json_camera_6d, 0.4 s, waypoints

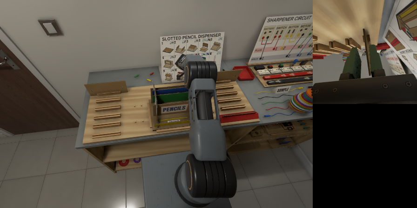R 279 -171 930, 68 34 65, -13 -81 57, 20. Base. Head -8 55. Camera 753, 0 -57 -82
{"arm": {"position": [0.279, -0.171, 0.930], "rotation": [-0.718, 0.471, 0.513, -0.129, -0.814, 0.566], "gripper": 0.020}, "base": [0.000, 0.000, 0.000], "head": [-0.141, 0.959]}

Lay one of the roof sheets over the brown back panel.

{"arm": {"position": [0.281, -0.168, 0.935], "rotation": [-0.711, 0.475, 0.519, -0.133, -0.815, 0.564], "gripper": 0.020}, "base": [0.000, 0.000, 0.000], "head": [-0.142, 0.959]}
